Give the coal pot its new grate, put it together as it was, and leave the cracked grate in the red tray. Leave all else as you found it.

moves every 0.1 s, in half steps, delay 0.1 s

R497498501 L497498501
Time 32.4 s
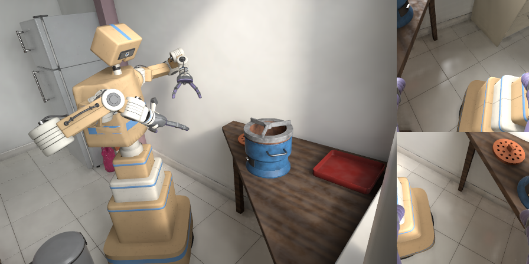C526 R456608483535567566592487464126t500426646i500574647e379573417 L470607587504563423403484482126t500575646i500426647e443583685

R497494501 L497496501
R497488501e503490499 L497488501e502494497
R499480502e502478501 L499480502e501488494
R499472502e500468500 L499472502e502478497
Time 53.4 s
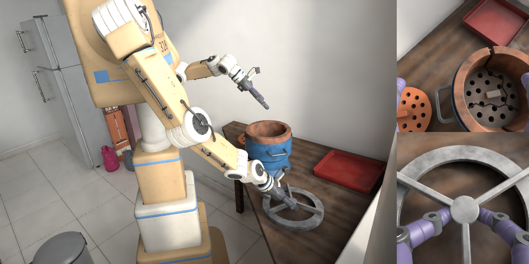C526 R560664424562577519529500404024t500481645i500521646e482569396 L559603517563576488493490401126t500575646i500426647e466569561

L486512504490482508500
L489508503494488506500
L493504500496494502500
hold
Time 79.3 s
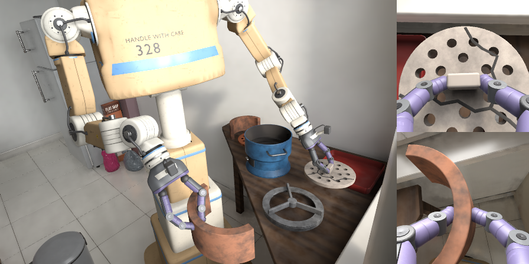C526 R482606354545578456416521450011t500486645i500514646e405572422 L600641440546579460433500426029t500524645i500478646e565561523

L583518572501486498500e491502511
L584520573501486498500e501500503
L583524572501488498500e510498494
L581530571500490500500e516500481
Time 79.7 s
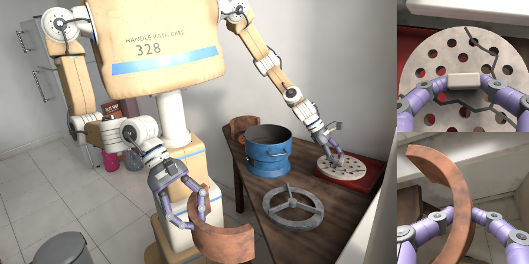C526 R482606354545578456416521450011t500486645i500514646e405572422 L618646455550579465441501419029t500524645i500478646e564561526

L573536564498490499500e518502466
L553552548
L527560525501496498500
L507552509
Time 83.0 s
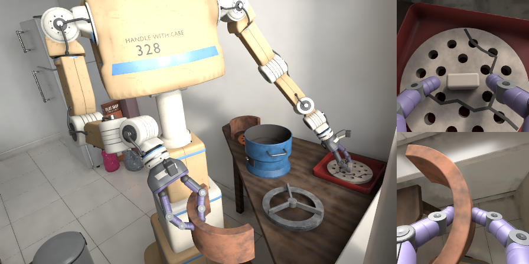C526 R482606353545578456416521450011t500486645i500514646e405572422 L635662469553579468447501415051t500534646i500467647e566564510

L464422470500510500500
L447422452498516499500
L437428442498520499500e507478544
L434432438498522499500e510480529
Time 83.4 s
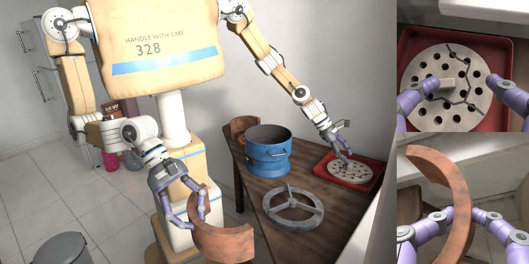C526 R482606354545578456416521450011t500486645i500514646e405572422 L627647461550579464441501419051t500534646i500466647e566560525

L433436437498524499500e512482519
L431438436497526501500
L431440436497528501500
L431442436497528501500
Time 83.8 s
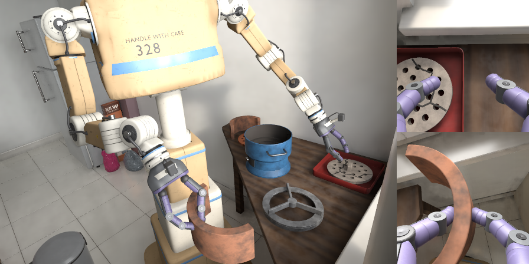C526 R482606354545578456416521450011t500486645i500514646e405572422 L611633446543578454426501433051t500534646i500466647e568555531

L433442437498528499500
L431440436498526499500e516496484
L433440437497524501500
L433440437497524501500
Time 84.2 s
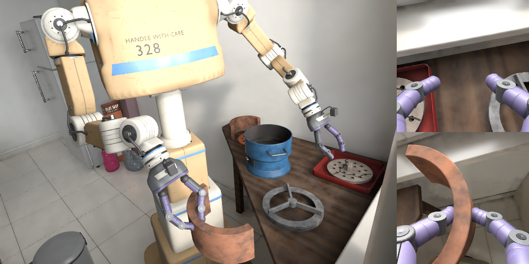C526 R482606354545578456416521450011t500486645i500514646e405572422 L599623434535577447416501446051t500534646i500466647e570555529

L433442437497522501500
L439446443497518501500
L450456454497512501500
L464468470500506500500
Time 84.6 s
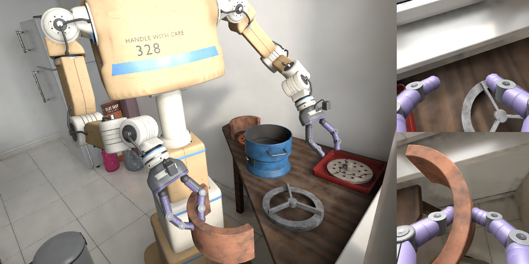C526 R482606354545578456416521450011t500486645i500514646e405572422 L586612422527576442409500458051t500534646i500466647e571557523

L480484486
L493494496500502500500
hold
hold
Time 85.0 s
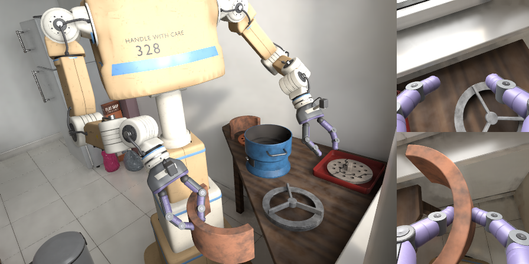C526 R482606354545578456416521450011t500486645i500514646e405572422 L583609418526577441409500460051t500534646i500466647e571558519

L498496503 B500500501
B499499507
B499499515
B498498524
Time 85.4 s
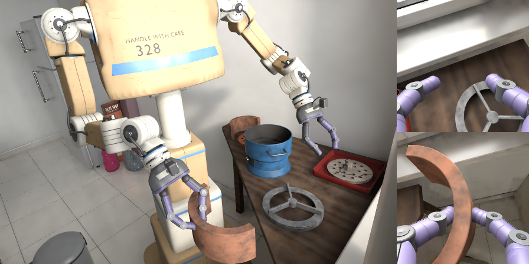C526 R483606354546578457417521449011t500486645i500514646e405572422 L584609420527577442409500459051t500534646i500466647e571558520

B497497533
B497496542
B497496549
B496495556
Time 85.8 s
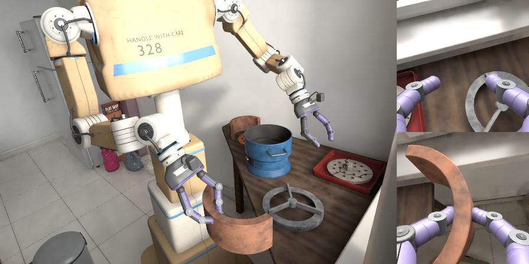C526 R494605357550578462422521441011t500486645i500514646e409572417 L587609434533576444414500450051t500534646i500466647e565558530

B495495564
B495494568
B494494573
B494493577
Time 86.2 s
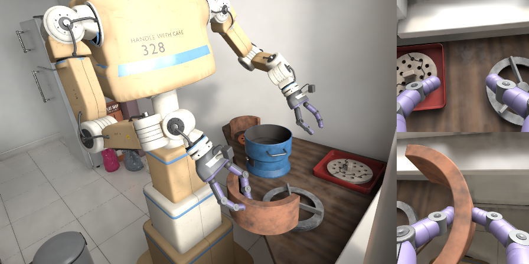C526 R513605367556578472435521427011t500486645i500514646e418572410 L591609459542577451425500434051t500534646i500466647e551558549

B494493582
B494492586
B493492586
B493492587
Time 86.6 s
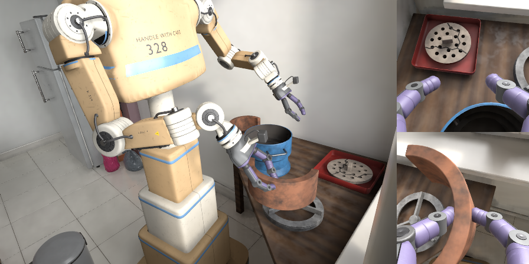C526 R534606383561578486453521414011t500486645i500514646e431572403 L588609491552577463442500419051t500534646i500466647e529558569

B494493587
B494493583
B494493583
B494493580
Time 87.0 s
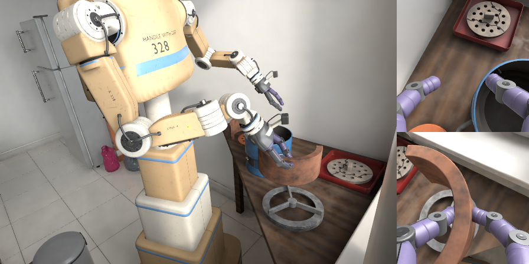C526 R551606405563578501476521405011t500486645i500514646e446572399 L577609523560577477464500407051t500534646i500466647e500558584

L497496498 B494493576
B494494569
B495494564
B496495559
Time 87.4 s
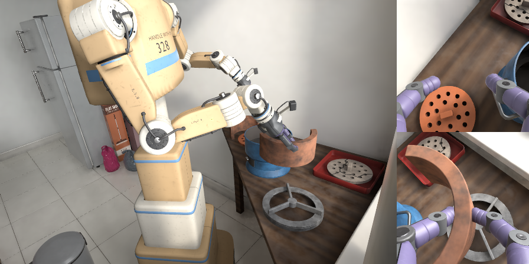C526 R561606427561578514497521402011t500486645i500514646e460572399 L561609547564576490485500401051t500534646i500466647e472558591

B496496551
B497496543
B497497535
B498498526
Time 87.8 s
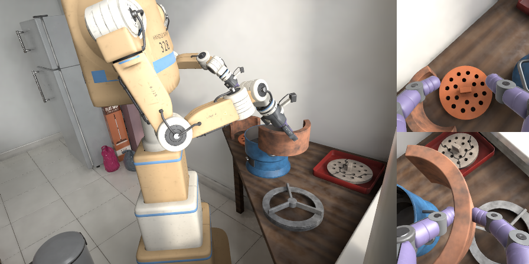C526 R565605443559578523511521403011t500486645i500514646e470572401 L548609562564576499499500400051t500534646i500466647e453558592

B499498518
B499499509
hold
hold
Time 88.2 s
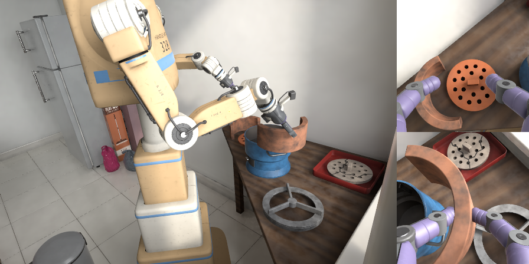C526 R566606448557578526515521403011t500486645i500514646e474572402 L543609566564577502503500400051t500534646i500466647e445558592

hold
hold
L506524494
L512552491501500503500
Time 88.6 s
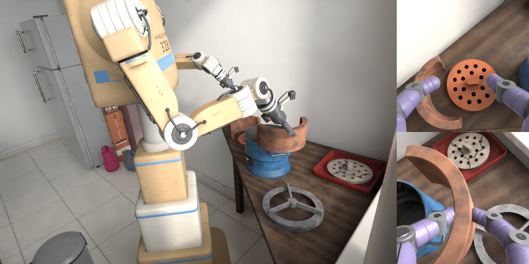C526 R566605448557578526515521403011t500486645i500514646e474572402 L544611566564577502503500400051t500534646i500466647e445559591

L519574488500498504500
L520586486500498504500
L523592485500498504500e536524459
L523592485500498504500e542522457
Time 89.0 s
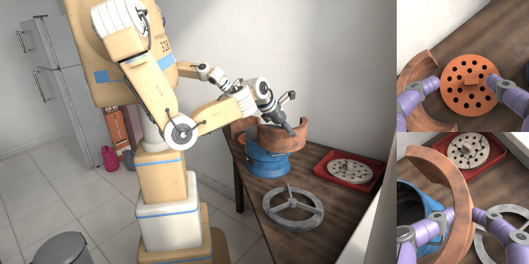C526 R566606448557578526515521403011t500486645i500514646e474572401 L547626564562579502504500400051t500534646i500466647e449563585

R497494498 L522592487500498504500e546522453
L520586486500498504500e548518450
L516570489501498503500e545512455
L511550490
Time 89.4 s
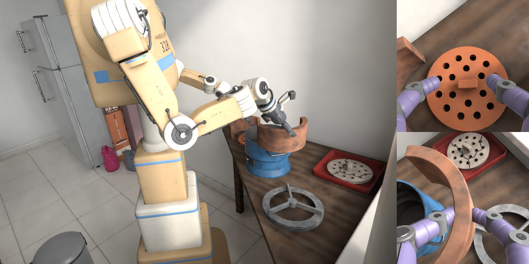C526 R566605448557578526515521403011t500486645i500514646e473572401 L553645561559581503505499400051t500534646i500466647e458567576

L504528493
hold
hold
hold
L498514499
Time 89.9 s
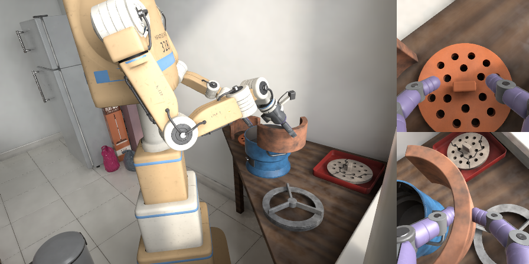C526 R566605447557578526515521403011t500486645i500514646e473572401 L554651560559581503506500400051t500534646i500466647e462569571

L498532499
L498544496
L497548498
L495544497
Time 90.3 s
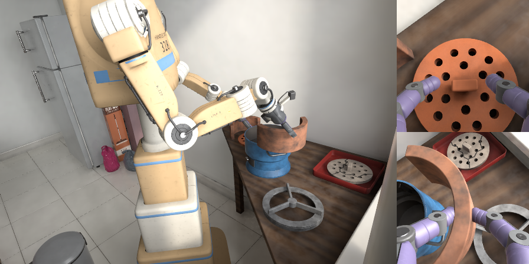C526 R566605447557578526515521403011t500486645i500514646e473572401 L554657560558581503506500400051t500534646i500466647e465569567

L497530498502500501500
L497514498
L498502499
hold
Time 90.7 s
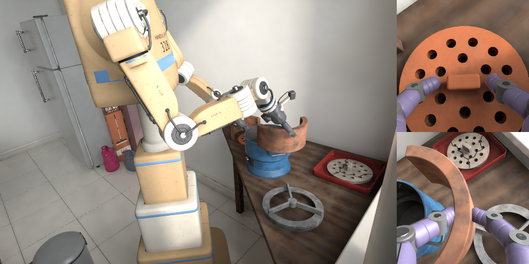C526 R566605447557578526515521403011t500486645i500514646e473572401 L554665560558581504506500400051t500534646i500466647e470569561

hold
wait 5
Lt500495500i500505500
hold
Lt500495500i500505500
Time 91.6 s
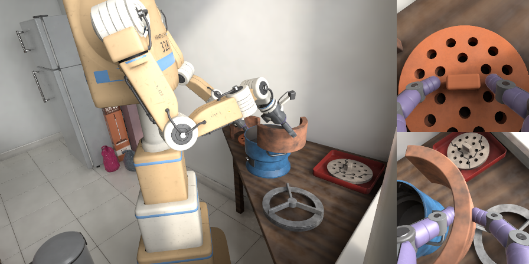C526 R566605447557578526515521403011t500486645i500514646e473572401 L554665560558581504506500400049t500533646i500467647e471569561

Lt500495500i500505500
Lt500495500i500505500
Lt500495500i500505500
Lt500501500i500505500
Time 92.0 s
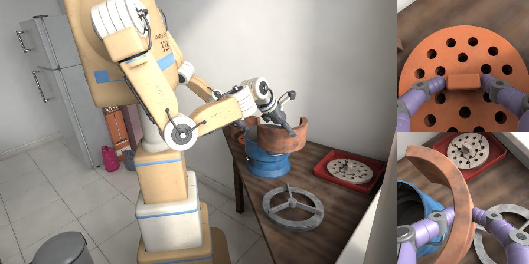C526 R566605447557578526515521403011t500486645i500514646e473572401 L554665560558581504506500400036t500526646i500474647e471569561

L498496499t500499500i500501500
Lt500487496i500518494
Lt500474490i500533484
Lt500468484i500544474
Li500543475
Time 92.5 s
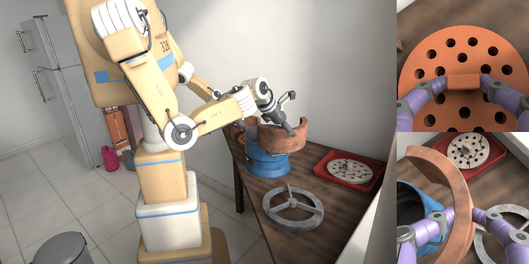C526 R566606447557578526515521403011t500486645i500514646e473572401 L554665560558581504506500400030t500524646i500477646e471569561

Lt500469485i500544475
hold
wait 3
L496492500
hold
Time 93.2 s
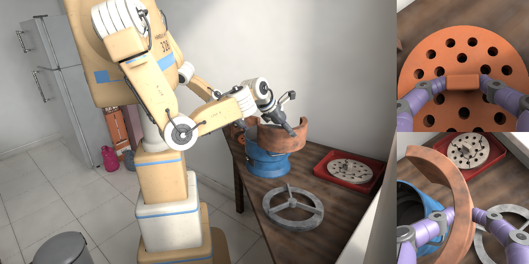C526 R566606447557578526515521403011t500486645i500514646e473572401 L554665560558581504506501400029t500523645i500477646e471569561

hold
hold
L499476497
L499452497
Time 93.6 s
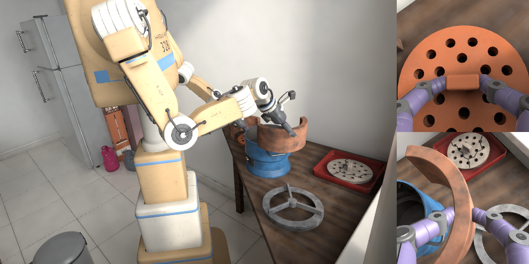C526 R566606448557578526515521403011t500486645i500514646e473572401 L553664560558582504506500400029t500523645i500477646e470569561

L498424499e458496552
L496402500e459492557
L498386496e464488553
L499382490e474488540
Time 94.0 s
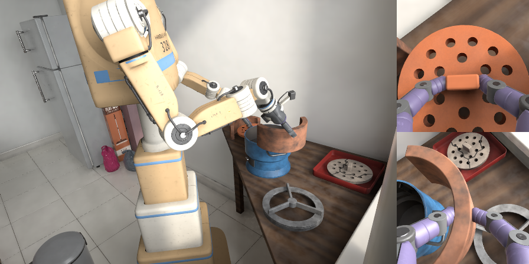C526 R566605448557578526515521403011t500486645i500514646e473572401 L553648560558582504506501400029t500523645i500477646e462569571

L501384479e487490525
L503388464e499496509
L504396442e511504490
L505410421e522510471
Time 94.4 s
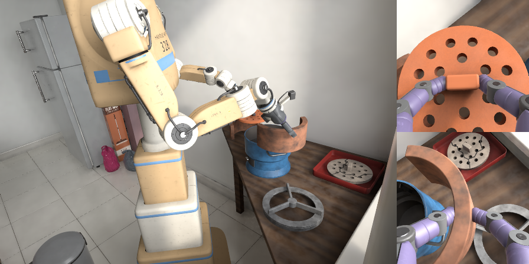C526 R566606448557578526515521403011t500486645i500514646e473572401 L554626555558581504506501400029t500523645i500477646e457567577

L506430404e533510459
L506450392e546506458
L505470382
L505484382
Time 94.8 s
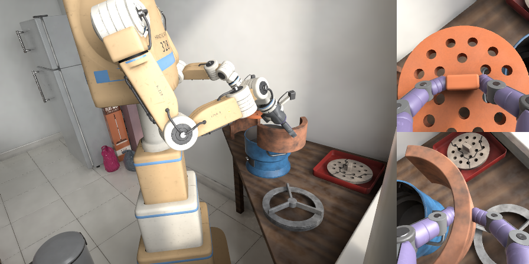C526 R566606447557578526515521403011t500486645i500514646e473572401 L555614535558581504506501400029t500523645i500477646e463568571

L505494382
L504498384498500499500
L502506390
L502512394
